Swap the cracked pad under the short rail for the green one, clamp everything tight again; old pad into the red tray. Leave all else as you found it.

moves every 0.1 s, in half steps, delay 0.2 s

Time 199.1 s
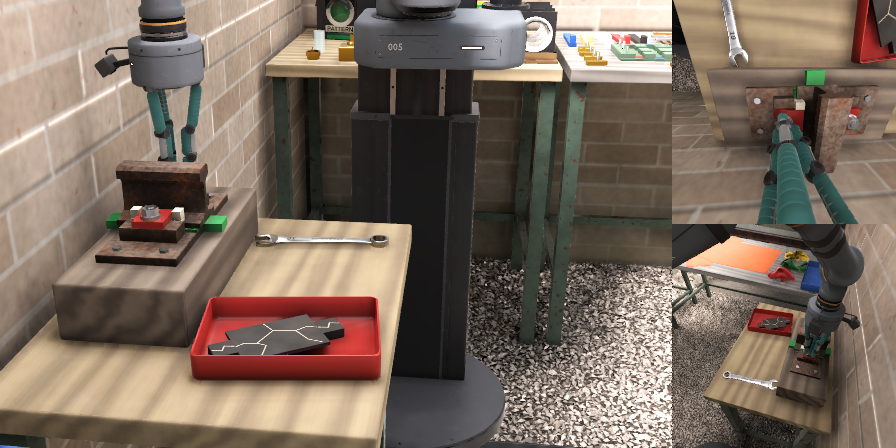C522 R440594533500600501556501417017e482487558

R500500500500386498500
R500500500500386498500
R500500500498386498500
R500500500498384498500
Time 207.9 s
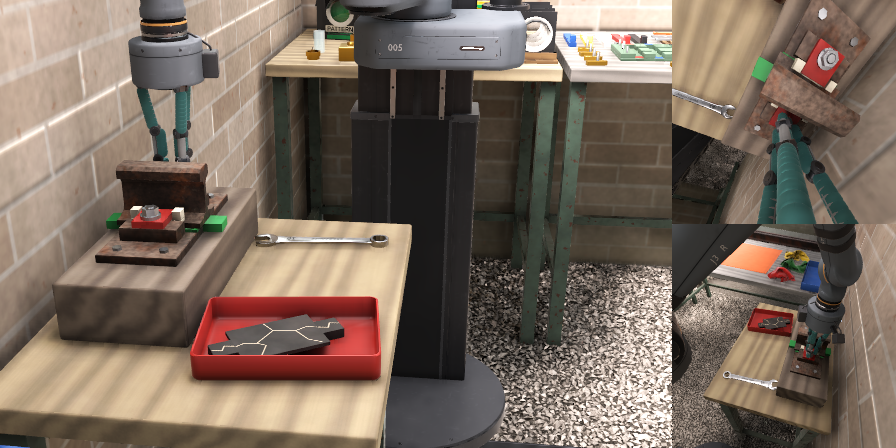C522 R440594533500600501457500410018e471477559

R500500500500612500500
R500500500500614502500
R500500500500614502500
R500500500500614502500
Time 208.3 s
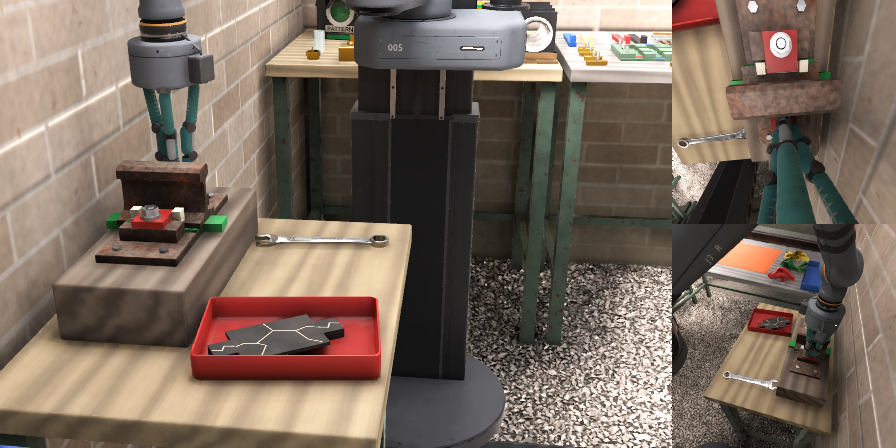C522 R440594533500600501410500457018e472478559

R500500500500614500500
R500500500500616500500
R500500500500616502500
R500500500502614502500
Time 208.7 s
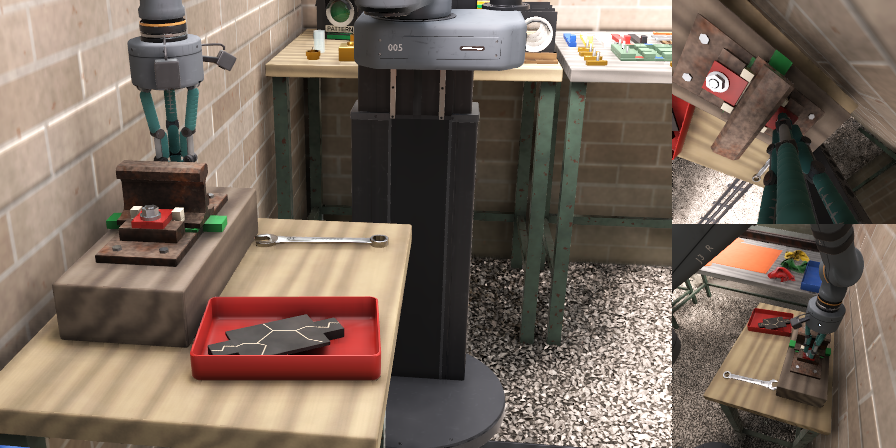C522 R440594533500600500414500551018e474480558

R500500500502614502500
R500500500500614502500
R500500500500614502500
R500500500500614502500
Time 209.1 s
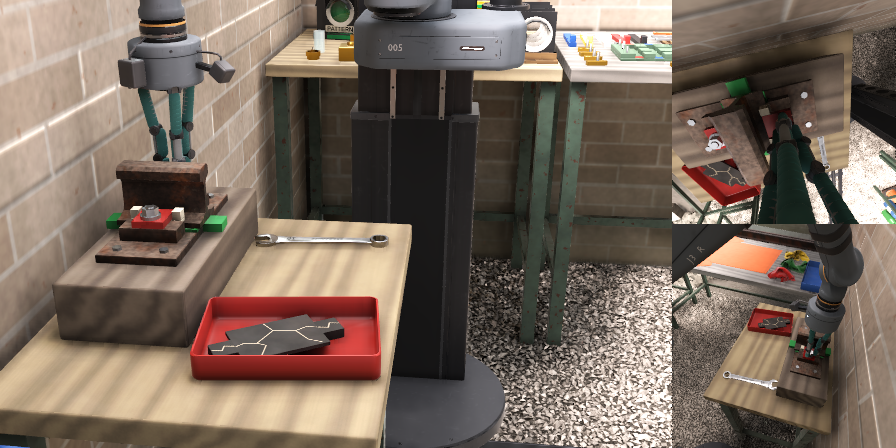C522 R440594533500600501473499596018e476481558

R500500500500614502500
R500500500500614502500e514512500
R500500500502616502500
R500500500502614502500
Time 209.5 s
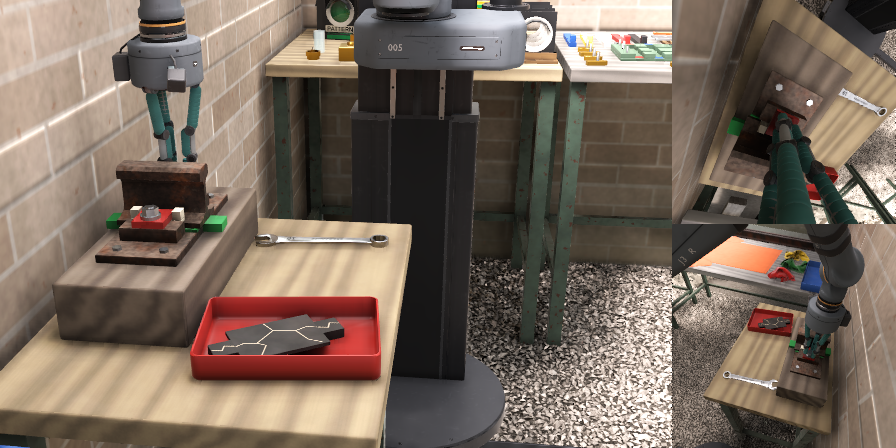C522 R440594533501600500556499583018e477482558

R500500500502614502500
R500500500500616502500
R500500500500614502500
R500500500502616502500
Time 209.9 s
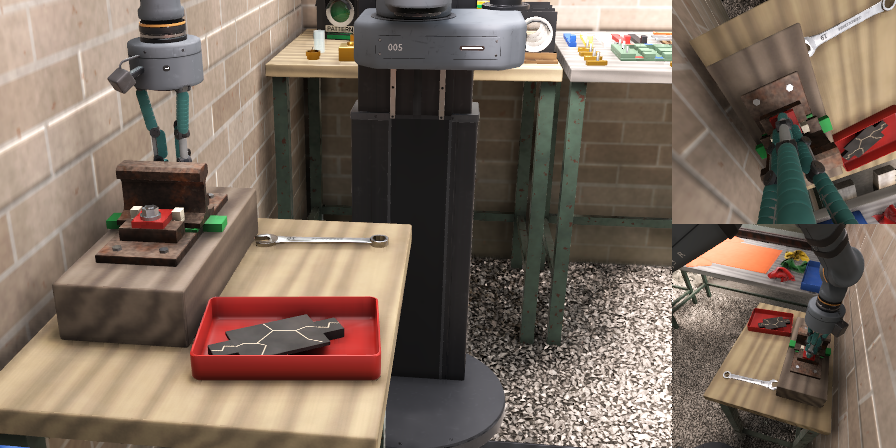C522 R440594533500600500600500499018e480485558

R500500500502614502500
R500500500500606502500
R500500500500566500500
R500500500500524500500
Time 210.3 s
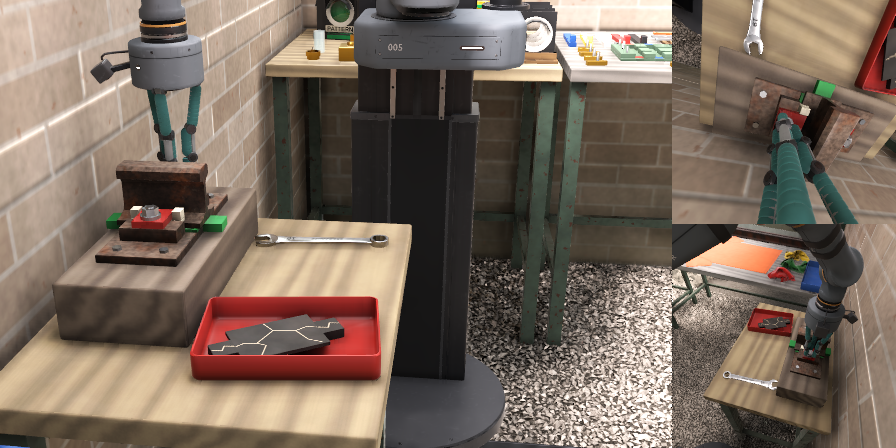C522 R440594533500600500565500424018e482487558

hold
hold
R500500500500450500511
R500500500500402500500
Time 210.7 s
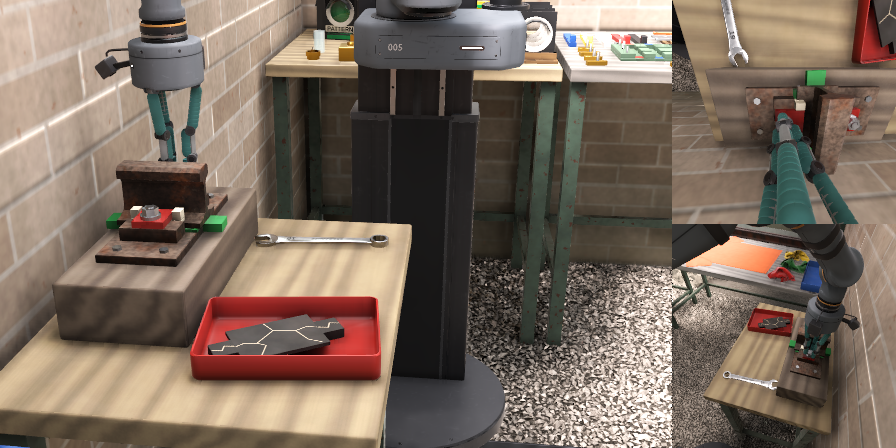C522 R440594533500600500557500418018e482487558

R500500500500386498500
R500500500500386498500
R500500500500386498500
R500500500500384498500
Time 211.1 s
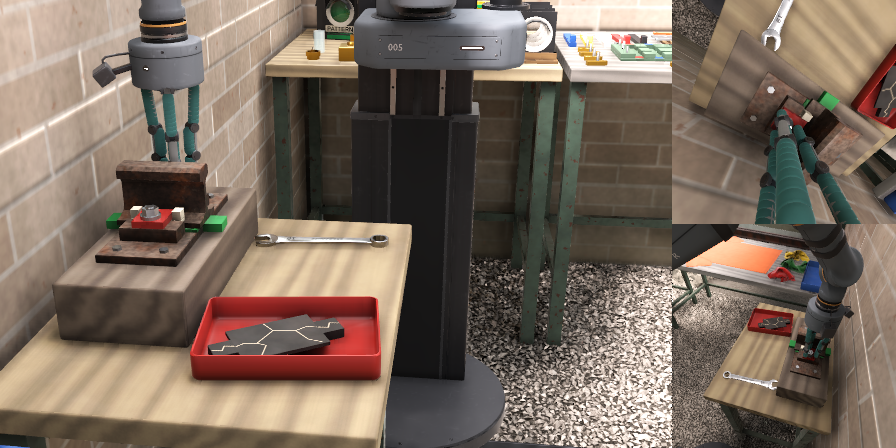C522 R440594533500600501598500483029e480485558

R500498500498386498500
R500500500498386498500
R500500500498384500500
R500500500500384500500
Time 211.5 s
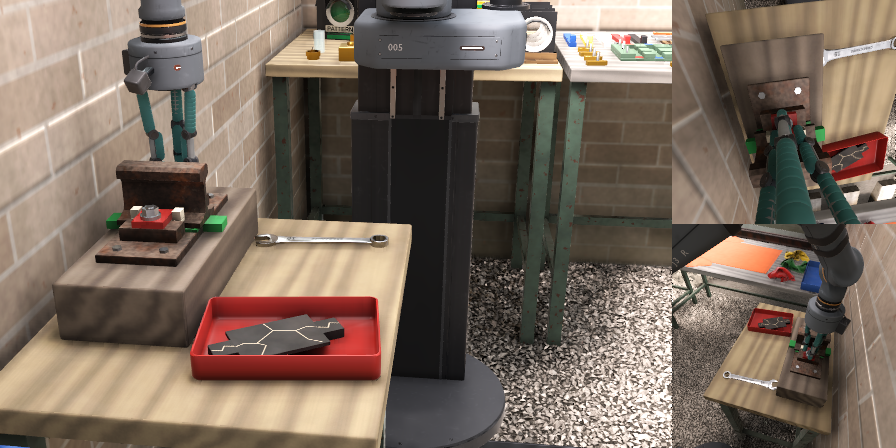C522 R440594533500600501583500556029e479484557

R500500500500386498500
R500500500500388498500
R500500500500386498500
R500500500500386498500
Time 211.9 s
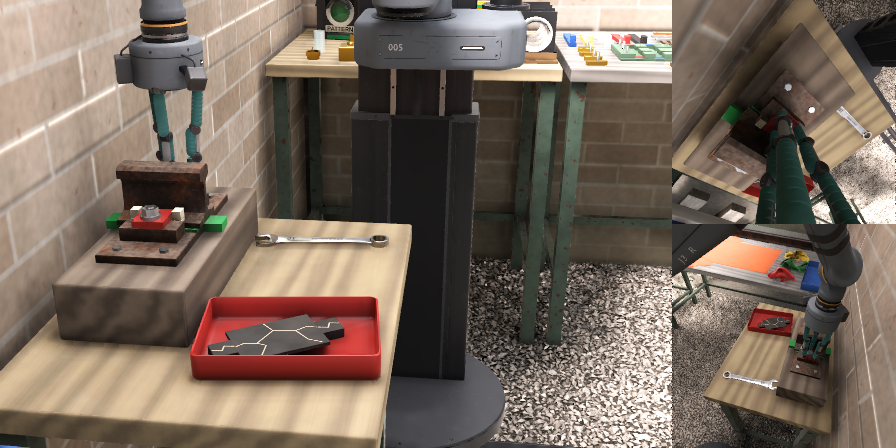C522 R440594533499600501499499600029e477481558

R500500500500386498500
R500500500500386498500
R500500500498384498500
R500500500498386498500
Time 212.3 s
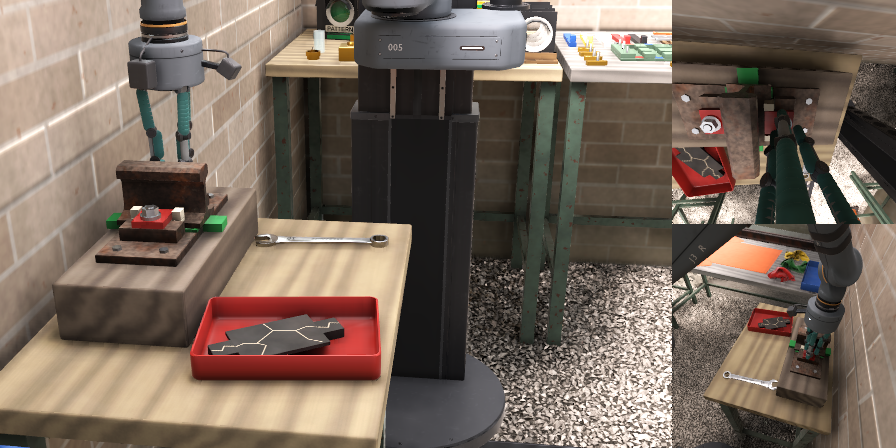C522 R440594533499600501430499572029e475480558

R500500500500386498500
R500500500500386498500
R500500500500384498500
R500500500500386498500
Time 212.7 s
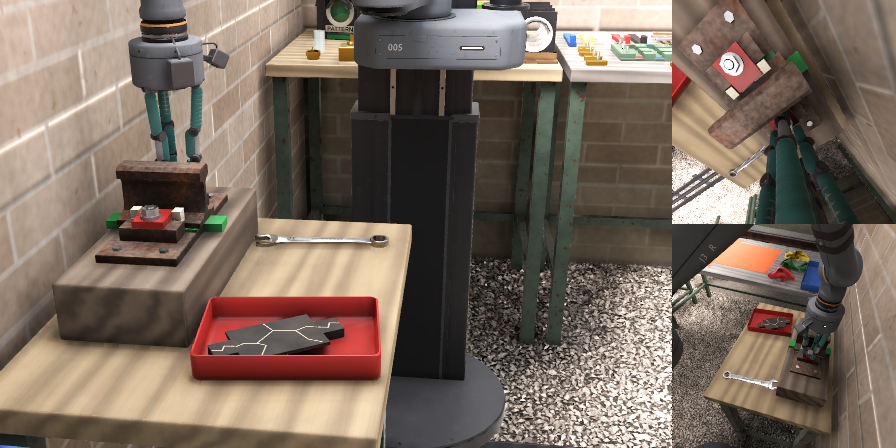C522 R440594533500600501400500493029e473479558

R500500500500386498500
R500500500500396500482
R500500500500434500500
hold
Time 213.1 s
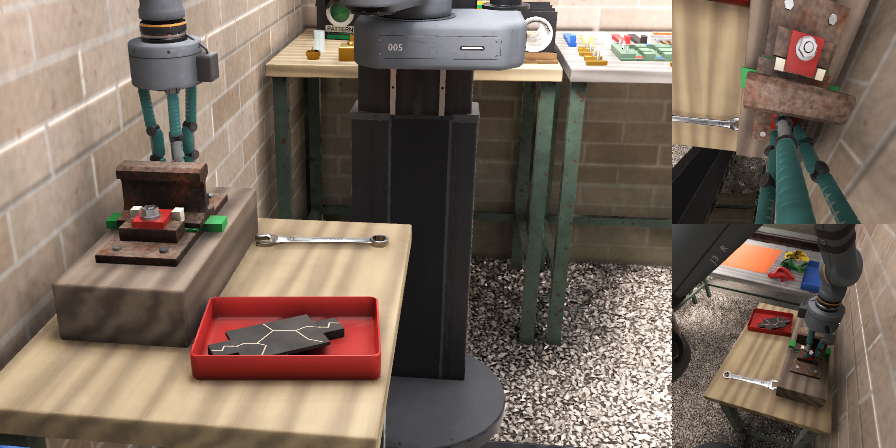C522 R440594533500600501441501419029e471478559

hold
R500500500
hold
hold
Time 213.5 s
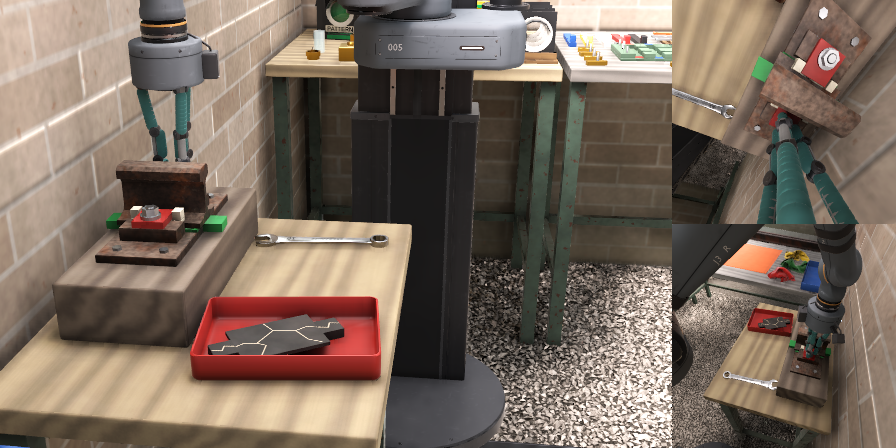C522 R440594533500600501457501410019e470477559

hold
R500500500500508500500
R500500500500548500500e508504497
R500500500500592500500
